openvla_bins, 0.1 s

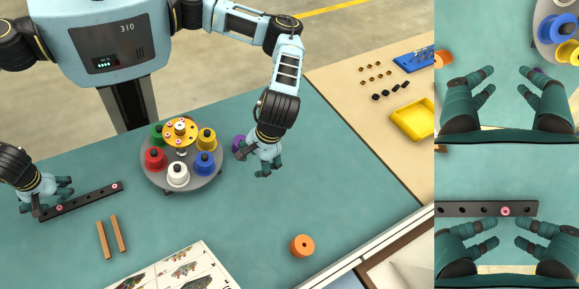R -469 160 743, -7 53 85, -89 35 -29, 22, tips 19 -19 109, 19 19 109, -19 20 109, -19 -19 109. L 105 47 693, -7 53 85, -59 -71 39, 40, tips 19 28 131, 19 -29 131, -19 -28 131, -19 28 131. Base. Camera 783, 7 -53 -84

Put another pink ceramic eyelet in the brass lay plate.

128 128 128 128 128 128 51 128 128 128 128 128 128 128 128 128 128 128 128 128 128 128 128 128 128 91 128 128 128 128 128 128 128 128 128 128 128 128 128 128 128
